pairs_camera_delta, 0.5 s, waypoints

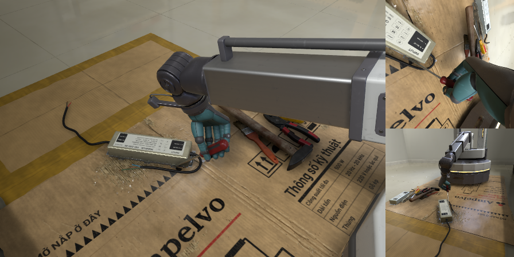R 43 64 752, 15 98 12, 51 -18 84, 6, tips 16 35 121, 20 57 122, 4 54 122, -12 54 118, -28 54 107. Camera 655, 0 -73 -68

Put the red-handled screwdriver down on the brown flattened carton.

position x=+3 y=+4 z=+1 rotation rx=+2.7 ry=-0.6 rz=+0.4 grip=-5 thumb thumb_x=+2 thumb_y=+21 thumb_z=-9 index index_x=+0 index_y=-10 index_z=-3 middle middle_x=+0 middle_y=-2 middle_z=-1 ring ring_x=+0 ring_y=+0 ring_z=+0 little little_x=+1 little_y=-2 little_z=+0
